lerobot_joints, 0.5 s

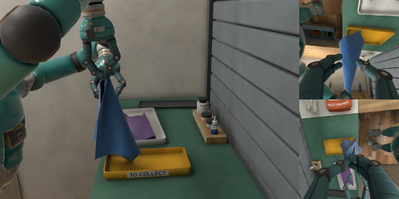R joints 152 54 -73 93 121 -107 -98, 434 -52 309, 9 -1 -100, -99 6 -9, 0, tips 0 -5 143, 12 6 145, -12 6 145. L joints 87 82 -28 121 125 -66 -116, 430 95 203, 2 -76 -65, 100 3 0, 32, tips 0 25 145, 12 -24 147, -12 -24 146. Torso joints 341. Base. Camera 497 -819 477, 7 95 -31, 100 -8 -3
{"right_j1.pos": 151.8, "right_j2.pos": 53.9, "right_j3.pos": -73.1, "right_j4.pos": 93.5, "right_j5.pos": 120.7, "right_j6.pos": -106.6, "right_j7.pos": -97.6, "right_grip.pos": 0, "right_thumb_x.pos": 0.0, "right_thumb_y.pos": -5.4, "right_thumb_z.pos": 142.8, "right_index_x.pos": 11.5, "right_index_y.pos": 6.0, "right_index_z.pos": 145.1, "right_middle_x.pos": -11.5, "right_middle_y.pos": 6.4, "right_middle_z.pos": 145.3, "left_j1.pos": 86.7, "left_j2.pos": 82.3, "left_j3.pos": -28.2, "left_j4.pos": 121.4, "left_j5.pos": 124.5, "left_j6.pos": -65.6, "left_j7.pos": -116.3, "left_grip.pos": 26, "left_thumb_x.pos": 0.0, "left_thumb_y.pos": 25.4, "left_thumb_z.pos": 145.4, "left_index_x.pos": 11.5, "left_index_y.pos": -24.0, "left_index_z.pos": 146.6, "left_middle_x.pos": -11.5, "left_middle_y.pos": -23.9, "left_middle_z.pos": 146.4, "t1.pos": 340.7, "forward.pos": 0.0, "left.pos": 0.0, "turn_left.pos": 0.0}

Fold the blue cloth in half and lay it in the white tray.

{"right_j1.pos": 151.8, "right_j2.pos": 53.9, "right_j3.pos": -73.1, "right_j4.pos": 93.5, "right_j5.pos": 120.7, "right_j6.pos": -106.6, "right_j7.pos": -97.6, "right_grip.pos": 0, "right_thumb_x.pos": 0.0, "right_thumb_y.pos": 3.4, "right_thumb_z.pos": 138.5, "right_index_x.pos": 11.5, "right_index_y.pos": -1.8, "right_index_z.pos": 141.7, "right_middle_x.pos": -11.5, "right_middle_y.pos": -1.6, "right_middle_z.pos": 141.8, "left_j1.pos": 86.7, "left_j2.pos": 82.3, "left_j3.pos": -28.3, "left_j4.pos": 121.3, "left_j5.pos": 124.5, "left_j6.pos": -65.6, "left_j7.pos": -116.3, "left_grip.pos": 26, "left_thumb_x.pos": 0.0, "left_thumb_y.pos": 25.5, "left_thumb_z.pos": 145.4, "left_index_x.pos": 11.5, "left_index_y.pos": -24.6, "left_index_z.pos": 146.6, "left_middle_x.pos": -11.5, "left_middle_y.pos": -24.0, "left_middle_z.pos": 146.3, "t1.pos": 340.7, "forward.pos": 0.1, "left.pos": 0.1, "turn_left.pos": 0.0}
